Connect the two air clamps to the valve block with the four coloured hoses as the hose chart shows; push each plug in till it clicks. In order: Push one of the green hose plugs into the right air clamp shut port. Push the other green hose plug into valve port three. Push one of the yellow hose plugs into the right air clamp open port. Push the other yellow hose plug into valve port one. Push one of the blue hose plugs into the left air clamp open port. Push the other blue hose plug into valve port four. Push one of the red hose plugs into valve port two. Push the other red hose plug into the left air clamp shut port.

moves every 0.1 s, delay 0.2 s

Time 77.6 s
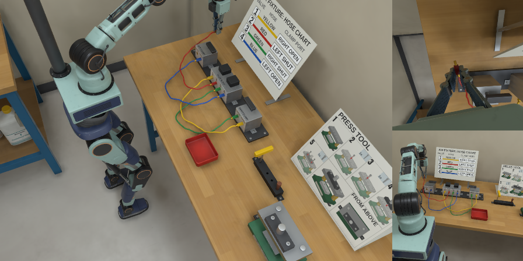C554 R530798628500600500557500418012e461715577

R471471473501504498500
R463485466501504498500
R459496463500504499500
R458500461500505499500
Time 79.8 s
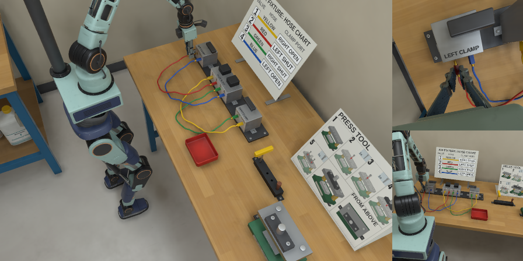C554 R497811595509600504540500408012e437678564

R504500502
R506500502
R507500503
R509500504
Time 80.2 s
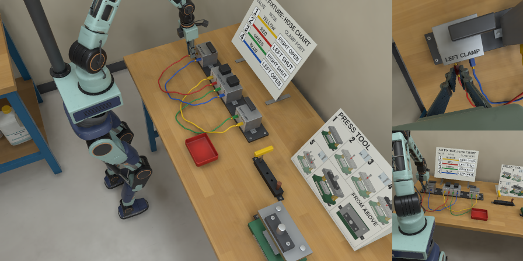C554 R498811595509600504540500408012e438678564

R511500505
R511500505
R513500505501500498500
hold
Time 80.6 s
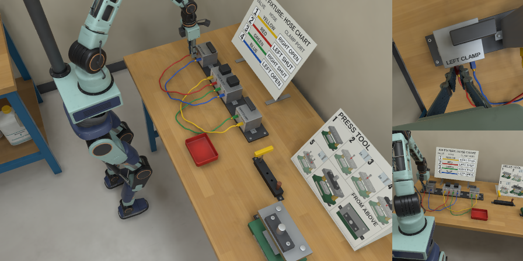C554 R500811596508600503540500408012e439680565

R508500503
R502500501
R497500498
R496500498
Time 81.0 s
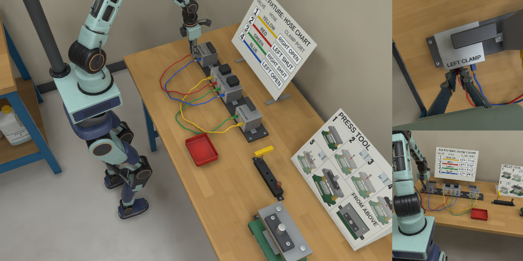C554 R501811597508600503540500408011e440680565

hold
hold
R499500499500500501518
R500500500
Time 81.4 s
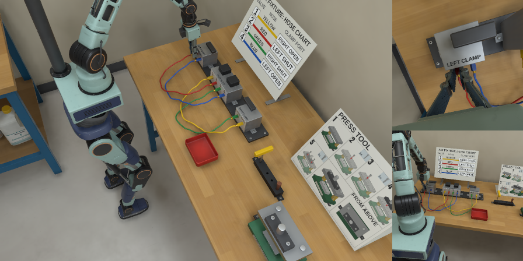C554 R501811597510599504540500408012e439679565

R501500500
R501500500
hold
hold
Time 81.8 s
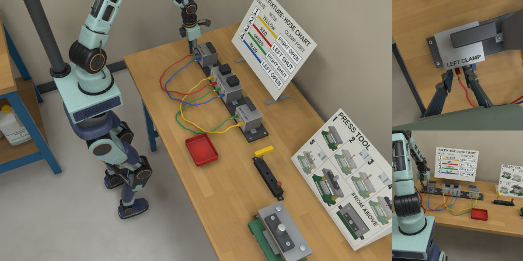C554 R501811597509599504540500408030e440679564

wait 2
R499490500
R497478499
R494466498e480484491
R491460497e476482487
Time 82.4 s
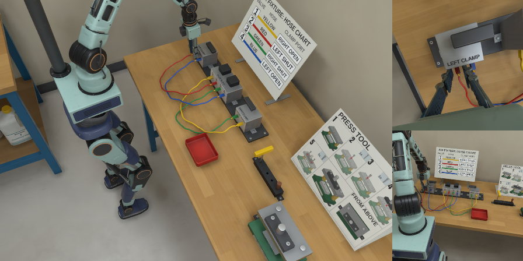C554 R501809596509600504540500408030e439679564

R484460493499500500500e474479480
R476463489
R469470486
R464476485
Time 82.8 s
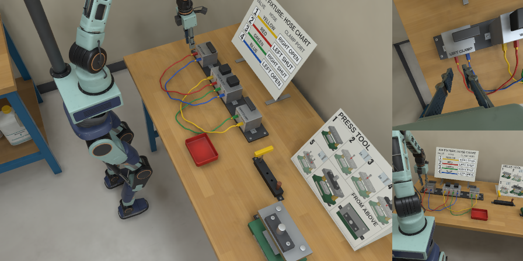C554 R495791594510599504540500408030e429670557

R464482484
R466486486
R474490489
R483494493
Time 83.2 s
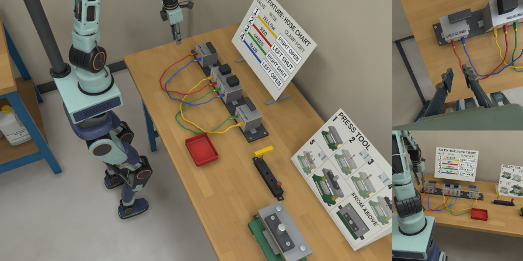C554 R482782588510599504540500408030e416661544

R492497496
hold
hold
hold
